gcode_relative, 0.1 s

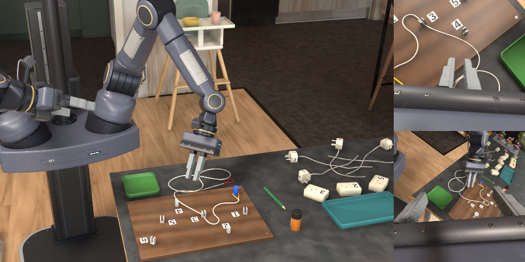R 465 -19 321, -22 87 -45, 81 42 41, 110. L 496 283 70, 37 -43 -83, -76 -65 -1, 14. Camera 1646 -183 849, -82 34 -45, 38 92 1

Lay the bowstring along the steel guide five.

T1 G91 G1 X0.2 Y0.3 Z-0.1
T2 G91 G1 X-11.9 Y1.0 Z0.3 A0.6 B0.4 C-3.9 S14.3
